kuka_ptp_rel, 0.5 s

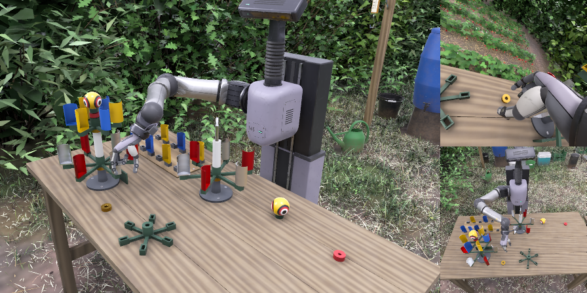R joints 101 44 80 98 -120 -67 96, 605 -107 145, 15 29 -95, 88 -48 -1, 29, tips 13 11 105, 13 68 105, 5 37 62, -8 34 56. Torso joints 674. Base. Camera 1062 841 686, -61 -68 -41, -75 66 2

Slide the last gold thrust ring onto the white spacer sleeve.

PTP_REL {A1 -5.43, A2 -12.58, A3 -0.48, A4 -12.40, A5 -7.29, A6 -11.75, A7 26.15}
GRIP(28.9)
